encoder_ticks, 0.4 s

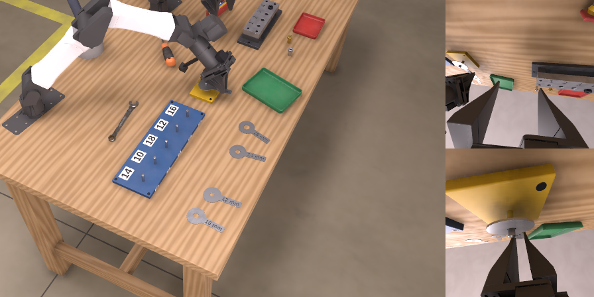R joints 49 45 68 27 115 25, 481 95 38, 69 15 -70, -24 97 -2, 17. L joints -9 -25 129 42 78 -11, 322 315 119, 58 -12 -81, 11 99 -6, 75. Camera 1084 -881 1238, -31 52 -80, 82 57 5
2600,2565,2826,2356,3355,2337,17,1943,1758,3519,2521,2936,1924,75

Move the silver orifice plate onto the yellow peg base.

2600,2568,2827,2351,3355,2337,7,1943,1758,3519,2521,2936,1924,75
